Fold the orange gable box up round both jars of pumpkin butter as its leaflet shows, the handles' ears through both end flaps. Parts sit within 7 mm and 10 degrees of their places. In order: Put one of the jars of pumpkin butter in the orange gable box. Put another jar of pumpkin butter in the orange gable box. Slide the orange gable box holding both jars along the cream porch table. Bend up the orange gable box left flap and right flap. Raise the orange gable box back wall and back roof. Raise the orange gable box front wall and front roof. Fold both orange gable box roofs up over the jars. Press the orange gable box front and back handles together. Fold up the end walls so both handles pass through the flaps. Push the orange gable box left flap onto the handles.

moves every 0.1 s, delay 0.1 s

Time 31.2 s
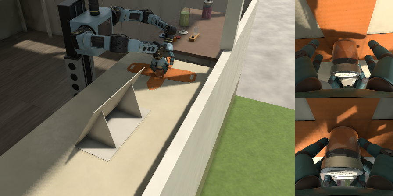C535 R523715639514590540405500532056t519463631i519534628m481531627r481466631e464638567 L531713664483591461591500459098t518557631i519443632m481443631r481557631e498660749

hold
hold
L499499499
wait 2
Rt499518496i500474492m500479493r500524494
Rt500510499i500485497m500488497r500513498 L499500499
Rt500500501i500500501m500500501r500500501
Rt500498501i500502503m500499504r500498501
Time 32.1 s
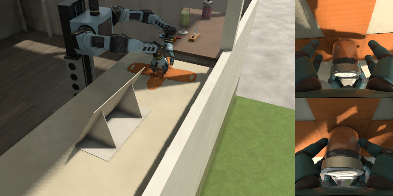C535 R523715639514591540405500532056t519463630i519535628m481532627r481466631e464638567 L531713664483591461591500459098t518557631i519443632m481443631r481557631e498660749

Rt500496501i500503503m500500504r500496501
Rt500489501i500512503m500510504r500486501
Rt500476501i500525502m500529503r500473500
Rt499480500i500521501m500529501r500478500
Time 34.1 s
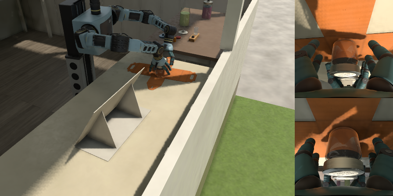C535 R523715639513591540405500531112t518434632i519566631m481566631r481434631e466637566 L531713664483591462591500459098t518557631i519443632m481443631r481557631e499661749

R492461484499496498500 L503461514500504498500
R487452472496486494500t500510499i500488500m500489500r500511500 L505453524499513493500t500488496i500510500m500511500r500488499
R483460465493475491500t500509499i500489499m500489499r500510499 L506461531499523489500t500486486i500512489m500512489r500489489
R482474461491467489500t500510499i500489498m500489498r500510499 L507476536499531486500t500484483i500514486m500514486r500486485
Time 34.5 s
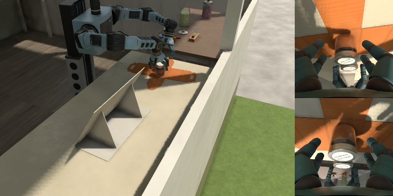C535 R521704633514591539403505523091t518447631i519553631m481554631r481446632e461632562 L532702669484591462587495452073t518543629i519454631m481454631r481545631e498658752

R482486460490464489500t500511494i500488492m500488493r500511495 L508488537500534485500t500487485i500516483m500516483r500485483
R482496460490463489500t500513487i500485486m500486486r500512488 L508498536500534485500t500491490i500512487m500512487r500488487
R481503460490463489500t500516482i500484483m500484483r500517482 L507504535500534485500t500492495i500509491m500509491r500491491
R481509460490462489500t500513486i500487486m500487486r500514485 L506510535500534486500t500493497i500508494m500508494r500492495
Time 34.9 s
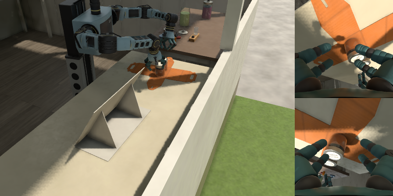C535 R515699619512593534403519482058t518463622i519537622m481537622r481461624e452631553 L535698681486593467561482423038t518526611i519471614m481472613r481528613e495655758

R481514461490462490500t500510490i500491490m500490490r500511489e477506483 L505515534501535486500t500497499i500508497m500508497r500493497
R483519462491462490500t500509495i500492494m500491494r500509493 L505520533501535487500t500498499i500502498m500502498r500497498
R483524464491462491500t500505498i500493497m500492497r500508496 L505525531501535487500i500501499m500501499r500499499
R484530466491462492500t500503499i500497499m500498498r500502498 L505530529501535488500t500498499i500503498m500503498r500497498
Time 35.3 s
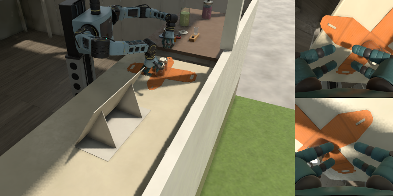C535 R509704606510595529424526440031t519477610i519524610m481524610r481475611e444634547 L538703693489595472521475406026t519521609i519478609m481478609r481522609e491655763

R485534469491463492500t500503500i500497500m500497499r500504499 L504535527501534488500t500500501i500501500m500501500r500500501
R487539475492467493500t500502499i500498499m500497499r500503499 L503540523502531489500t500499500i500503499m500503499r500497499
R489541481494472494500t500501500i500499500m500499500r500501500 L502542517502526491500t500500501i500500501m500500501r500501501
R493538489496481497500t500501500i500499500m500499500r500501500 L500538510501517494500i500501500m500501500r500499500
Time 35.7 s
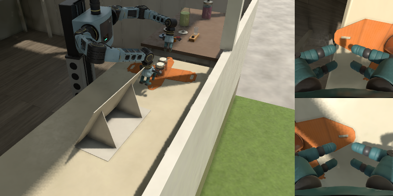C535 R504716596508597523458524413025t519480609i519521609m481520609r481479609e439639543 L539716702492597477481476405023t519520609i519480608m481480608r481520608e488658766

R496530495 L499530504501509497500m500500501
R499518501 L498519499
R501508505499500499500e506498503 L497509495
R502502507 L497502493e503498497
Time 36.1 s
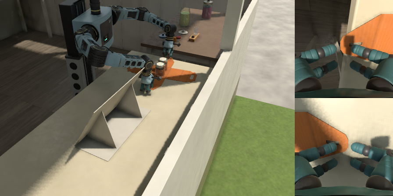C535 R503725594506597522470523407023t519481609i519519608m481519609r481480609e440643543 L539726703493597479469478408023t519520609i519480609m481480609r481520609e487661766

R502501508 L497499492
R502501508 L498499492
R502499508m500501501 L497498493
R501494506m500501502 L498493495
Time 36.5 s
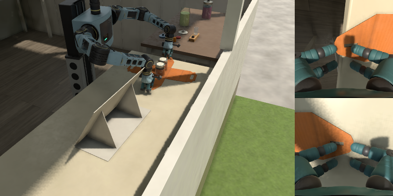C535 R504726596507598521470522407023t519481609i519520608m481519608r481480609e442642545 L539726701493598479469478407024t519520609i519480609m481480609r481520609e488660765

R500488505i500500502 L498487496
R500481505i500498501 L498481496i500503500
R501476506i500496499m500500499 L497477495
R502475509i500494498 L496475491i500505499
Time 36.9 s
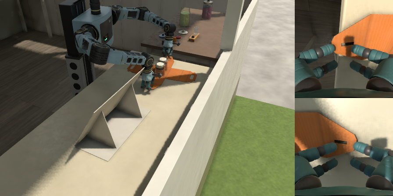C535 R504722597507598521469522407027t519481609i519524612m481520610r481480609e442641545 L538721700493598479469478407027t519520609i519476611m481480609r481520609e488660765

R503476513i500493497 L495476488i500507498
R504479516i500492497 L494479485i500508497
R505481517i500491496 L494481484
R508481513i500491496 L499482485i500508497
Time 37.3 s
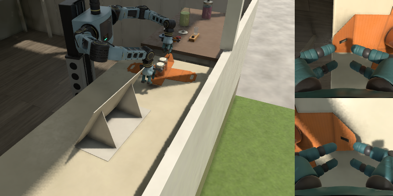C535 R505714601508598520469522407026t519481609i519523610m481520609r481480609e443638545 L537713696494598479469478407025t519520609i519478610m481480609r481520609e489658764

R514479509i500492497 L506480486i500506498
R527480507 L518481479
R540483509i500502501 L527483468i500498501
R551492513i500504502 L533491458i500496502
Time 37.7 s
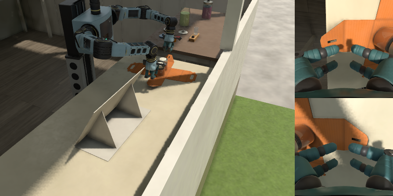C535 R512707604507598521469522407018t519481609i519515607m481520609r481480609e446636548 L540707690493598479469478407019t519520609i519484608m481480609r481520609e493657760

R557500517 L536500452
R559508519 L536508450i500498501
R557514520 L534515450i500499500
R555521520 L531521451
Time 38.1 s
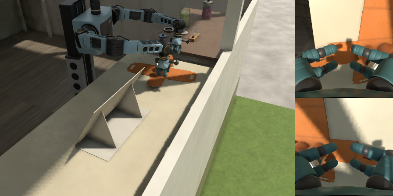C535 R531708609506598521469522407022t519481609i519519609m481520609r481480609e460638559 L553707674492597479469478408022t519520609i519481609m481480609r481520609e502657743

R551527520 L529528453
R543532519 L523532459
R533534517 L517535466
R521532513 L509532477
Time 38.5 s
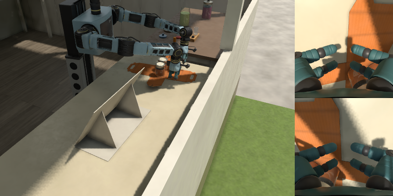C535 R548717616505597522469522407022t519481609i519519609m481520609r481480609e473646577 L562717659491597479469477408023t519520609i519481609m481480609r481520609e506659720

R512527510 L504527485
R505517506 L501517493
hold
L499503499
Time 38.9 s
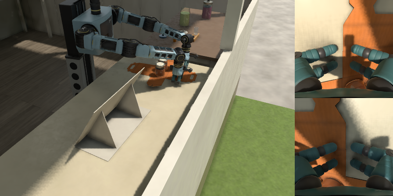C535 R552725619506597521469522407022t519481609i519519609m481520609r481480609e476654589 L564725654492597479469478408023t519520609i519481609m481480609r481520609e504661707

R499501500
hold
Rm500500501
R500500501i500501501 L498501498i500499500
R501500503 L498500496
R501500505 L497500493
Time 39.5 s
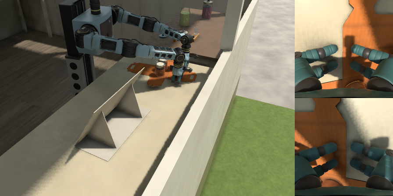C535 R552725619507598521469522407022t519481609i519519609m481519608r481480609e476654589 L564725654493598479469478407022t519520609i519481609m481481609r481520609e504661707

R502501507i500501501 L497500492
R502501507 L497500492
R502501508 L497500492
R501500506506500498500i500502501 L497500494494500502500i500500501
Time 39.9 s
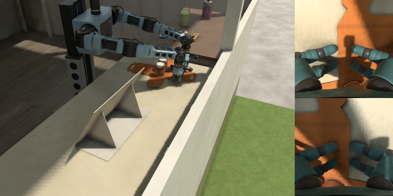C535 R553725621507598521469522407022t519481609i519519609m481519609r481480609e477655592 L563725651493598479469478407023t519520609i519480609m481481609r481520609e504661704

R500499505516500494500 L498498496483500505500
R499497503526500490500m500500501 L498496498474500507500m500500501
R499496502531500487500 L498495499468501508500
R499493501525499485500 L499493499471501503500i500501500
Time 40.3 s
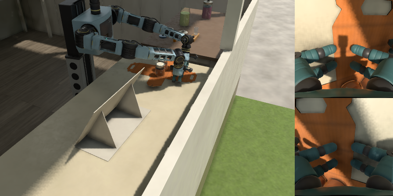C535 R554725622512593534471536411024t519481609i519520609m481521608r481480609e475656586 L563724650489593466470464412024t519520609i519479609m481479609r481520609e504663707

R498489502514499483500m500498502e482503460 L498490499478501494500m500502501
R497486503503500481500i500499500 L496486499486500486500m500503501
R496483504497500480500m500497502 L494483500490500481500i500503499
R493481504495500479500i500498499m500495500 L491481501492500479500m500505500
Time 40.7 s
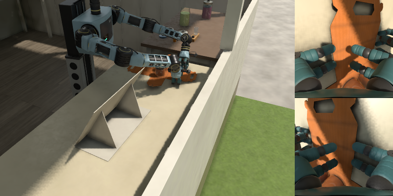C535 R554721622527581551481557420025t519481609i519522610m481523610r481480609e468657571 L563721649491581442468443425025t519520609i519478610m481477610r481520609e503669722

R492481505494500478500m500494499 L490481501492501479500i500501499m500507498
R490481505494500478500m500493498 L489482501492501479500
R489482505494500478500m500492497 L488482501492501479500m500508497
R488483506494499479500 L487483502492500479500m500509496
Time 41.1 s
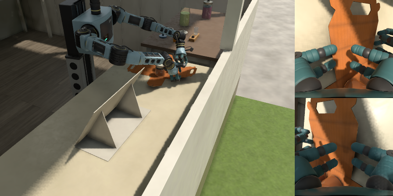C535 R552716623547576545494554416023t519481609i519520609m481523612r481480609e463651562 L561715650510576436453447429022t519520609i519481609m481476612r481520609e500671738

R486484507494499479500m500491496 L486484502491500479500m500509495
R485486509494499479500m500492496 L485485502491500479500m500510495
R485487509495499479500m500492496 L484487502492500480500
R484485505496500484500m500492496 L484485506494500485500m500509496
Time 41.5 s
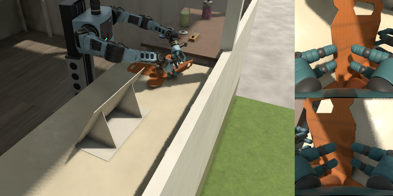C535 R549710624565566539507546411023t519481609i519520609m481521611r481480609e458646557 L558710651528565430441454434022t519520609i519481609m481478610r481520609e494672750

R481481499498500493500m500492496 L484482512498500493500m500510495
R472479494499501505500e486478488 L480480521504500504500e494493513
R459480494499503518500m500496498 L470481529512498514500m500505498e496476520
R448486498498504528500m500503501 L459486533518497521500m500496502
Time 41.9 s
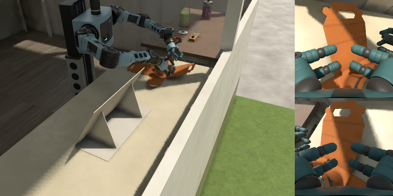C535 R543705624571560537512541410023t519481609i519519609m481515607r481480609e453649552 L553705655535560428436459435022t519520609i519481609m481486606r481520609e490671758

R440493504497505534500m500505502 L450492532522495525500m500494503
R436500511496505536500m500505502 L444499530525495526500m500494503
R435505516495505536500e508478510 L440505526526494526500
R435511520495505535500e514484515 L437511523525494525500
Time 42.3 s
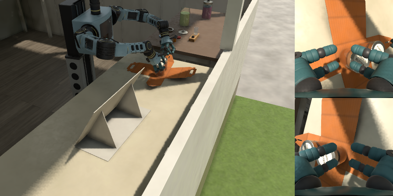C535 R524702624550581531493540409023t519481609i519519609m481518608r481480609e450637550 L538702666520581445450460423022t519520609i519481609m481482608r481520609e489663763

R436516522494506533500 L436516521524494523500m500499500
R437522524495505528500 L436522518521495519500
R440527525495504521500 L437527516516496514500
R445533525497502514500 L441533512511498509500
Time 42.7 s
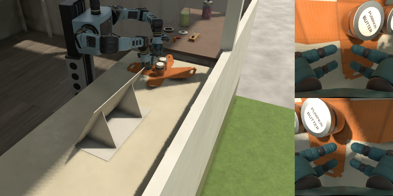C535 R503707631519595524474528408023t519481609i519519609m481519609r481480609e455633555 L517707674500595469465471411022t519520609i519481609m481480609r481520609e490661762

R453538525 L448538508
R465538521e517513515 L460538503
R479534516 L474534500
R489525510 L485525498
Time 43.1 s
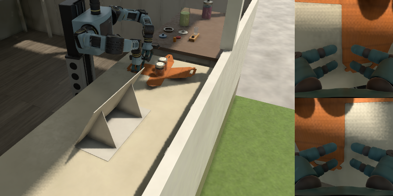C535 R486719639508597521469522408023t519481609i519520609m481519609r481480609e461636560 L499719677494597478469478408022t519520609i519481609m481480609r481520609e488665764

L493514498
R498505502
hold
Rm500501501 L499501500i500499501
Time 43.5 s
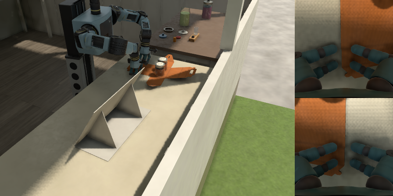C535 R484725642507597521469522408022t519481609i519519608m481519608r481480609e464639563 L495725677493597479469478408022t519520609i519481609m481481608r481520609e487667763

R499501500i500501501
Lm500499501
R499501503 L498501498
R500501506i500501502m500502502 L497501496m500499502
R500501508 L496501494
R500501509i500502502 L495501493
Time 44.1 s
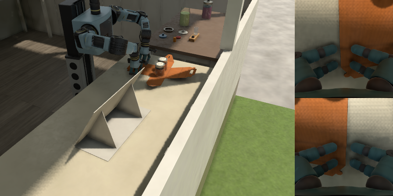C535 R484725643507598521469522408022t519481609i519519608m481519608r481480609e464639564 L495725676493598479469478408022t519520609i519481608m481481608r481520609e487668763

R501501509 L496501493i500498502
R501501509502501499500m500502502 L496501494498500501500m500498502
R501499507511501497500i500502502 L496499495489500504500
R500498504522501494500 L497498497479501509500
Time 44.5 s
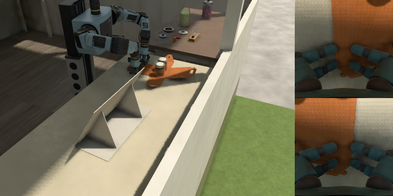C535 R484725646508597522469523408023t519481609i519520609m481519609r481480609e466640566 L494725674493597478469477408023t519520609i519480609m481481609r481520609e488669761

R499496501530500492500m500502502 L497496498472500512500
R499494500532500493500m500501502e458518458 L498494499471500514500
R500490500525501500500i500499502m500500502 L500490499480498515500i500501502
R502486500517501509500 L502486498491498517500i500502502m500501501
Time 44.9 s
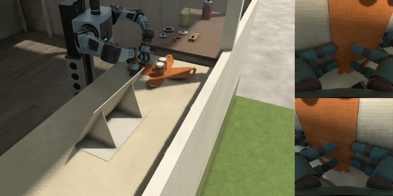C535 R484723646515585550471552420025t519481609i519522609m481521610r481480609e456645554 L493723673480585452474448419026t519520609i519478609m481478610r481520609e480666770

R505482500511501516500i500498502 L504482497501499519500i500503502m500502500
R507479500509500519500i500496501m500497499 L505479496505500521500i500504500m500504499
R508477499509500521500i500495500 L506478495506500522500i500505499m500504498
R509477499509500521500i500494499m500496498 L507477495507500522500i500506498m500505498
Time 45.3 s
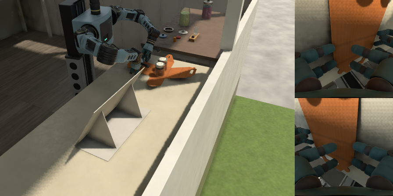C535 R485717646501579561460556427026t519481609i519523612m481522611r481480609e451644550 L494717673463579451487444418026t519520609i519477612m481477611r481520609e481666769

R511478499509500522500i500494498m500496498 L509478494507500522500m500505498e522502476
R512479499509500521500i500493497m500496497 L510479493507501522500i500507497m500505498
R514480499509500521500i500493497m500496497 L512480493507500522500m500505497
R515481498509500521500i500493497 L512481492506500522500i500508496
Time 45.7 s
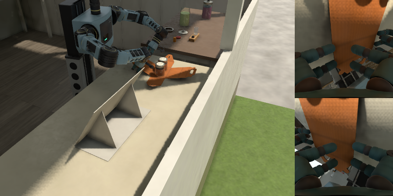C535 R488710645482571568446550432025t519481609i519522611m481521610r481480609e452648551 L498710672444571458501449414025t519520609i519478611m481479610r481520609e488667762

R515483498508500520500i500493497m500496498 L513483492506500521500i500508496
R514485499508500518500i500493496 L512485491505501519500i500508496m500504498
R510490500506500512500i500492496 L508490493504501513500i500508496
R506494502 Li500508496m500504499
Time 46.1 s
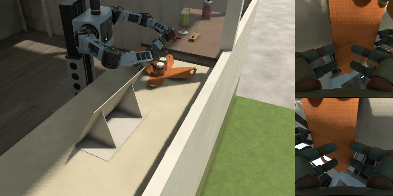C535 R493705643466559573435542436024t519481609i519521610m481520608r481480609e455652554 L502704671428559463512458410024t519520609i519479610m481480609r481520609e494668753

R502497503
R500498504501500500500m500497500 Li500508496
Ri500492497 Li500508496
hold
Rm500497500 Li500509496
R502495499i500491496 L498499499m500503500
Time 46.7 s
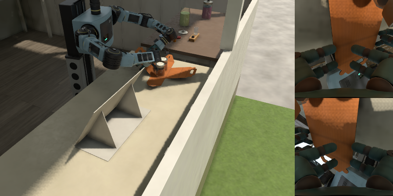C535 R494704643464557574434540437024t519481609i519521609m481520609r481480609e456653555 L503704671426557464513460409024t519520609i519479609m481481608r481520609e496668750

R505489492500500499500 L500499506
R514483482499500495500t500491503i500500501m500507504r500492503 L500501513499500498500t500509503i500500501m500493504r500509504
R525481473496500489500i500505503m500510504e496483495 L499503519498500494500i500494504m500490505
R538483469494500483500i500511505e500481500 L497505520497500490500i500489505m500490503r500507503
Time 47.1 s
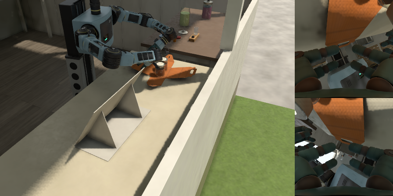C535 R496700639466558574435542437024t519476611i519517608m481521611r481477611e456651555 L503704673427557463513459410024t519524611i519484608m481479610r481523611e495668751

R547488470492500480500i500509503 L494506518497500488500i500490503
R554493473492500478500 L492508513497500486500
R557498475491500477500i500504501 L490509509497501486500i500496501
R558503478491500477500 L488510506497501486500
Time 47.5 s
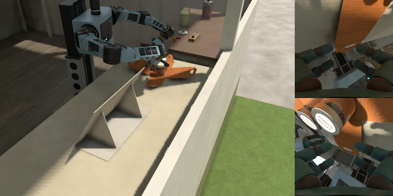C535 R513697629480570568445550433038t519472612i519527612m481528613r481472612e457646555 L502707679436566461507454411039t519528612i519473612m481472612r481528612e491667759

R559507480490500477500i500501500 L487510504497501486500
R559511483490500477500 L486511502497501486500
R559514485489500477500 L486511500497501485500
R557519487489500477500 L485513498497501485500
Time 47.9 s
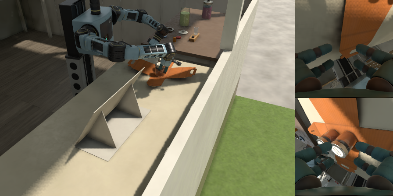C535 R533700622499580560459555427040t519472612i519528612m481528613r481472612e462646561 L498710680447574459498451413040t519528612i519472612m481472612r481528612e486665765

R556524489489500477500e516507525 L485514496497501485500
R552530492489500477500e516509526 L485515495497501485500
R545535495489500478500e514513524 L487516493497501485500
R535536499490500482500e509516521 L488515492498501487500
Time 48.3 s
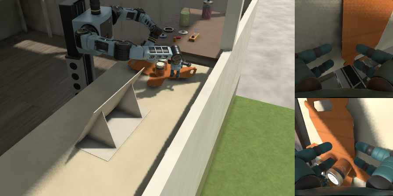C535 R552708618519584551474554420040t519472612i519528612m481528613r481472612e469648570 L493716678460581457488449415040t519528612i519472612m481472612r481528612e482664770

R523534502493501488500 L491513493498501490500
R514526506497501492500 L493508490498501494500
R508516512501500495500 L494504487497500497500
R506507517504500497500 L493501482496499500500
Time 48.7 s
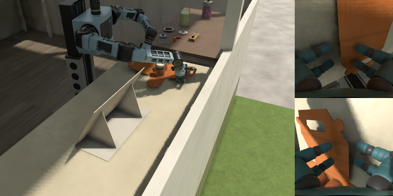C535 R561719619530584545481551416040t519472612i519528612m481528613r481472612e472654577 L491720675469584456481449416040t519528612i519472612m481472612r481528612e480665771

R506501521505500497500 L492500480495499501500
R504495518505497494500 L494495482494497505500
R501487512505492488500 L497487489495492512500
R497478505505488481500 L502478494495487518500
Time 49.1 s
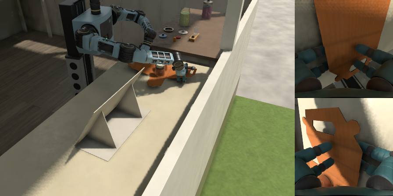C535 R563719625533580550485556419040t519472612i519528612m481528613r481472612e473657580 L489719669467580450484444419040t519528612i519472612m481472612r481528612e482667768

R493472501505485477500 L505473497495484523500
R489469501505482475500 L508470498495483524500
R487469501505481475500 L511469498495481525500
R484469502505479476500t500498502i500502502m500502502r500498502 L515468498495480524500t500502502i500498502m500498502r500502502
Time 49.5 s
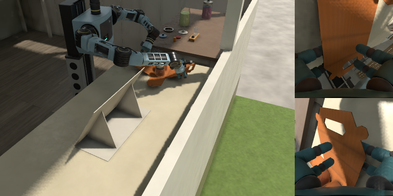C535 R561710627542568560515560422040t519472612i519528612m481528613r481472612e468657570 L491710668458568440514439422040t519528612i519472613m481472612r481528612e481666770

R480468502505478477500 L518468498495478523500
R476467502505477479500t500493505i500507505m500508505r500493505 L522468498495477522500t500507505i500492506m500493505r500507505
R472467502505476480500m500509505 L525468498495476521500i500492505
R468468501505474481500t500491508i500509508m500513509r500491508 L530468499495475519500t500507507i500488509m500491508r500509508
